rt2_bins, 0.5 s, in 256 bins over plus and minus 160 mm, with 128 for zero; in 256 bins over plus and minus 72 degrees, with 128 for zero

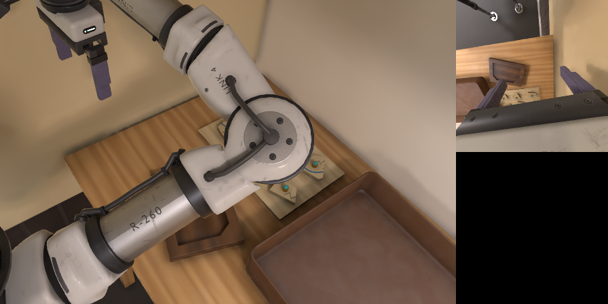R 512 243 1113, 0 0 -100, 0 100 0, 110. Base. Camera 323 -242 1530, 48 40 -78, 73 -68 10

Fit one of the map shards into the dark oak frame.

0 206 111 87 128 128 128 0 128 128 128
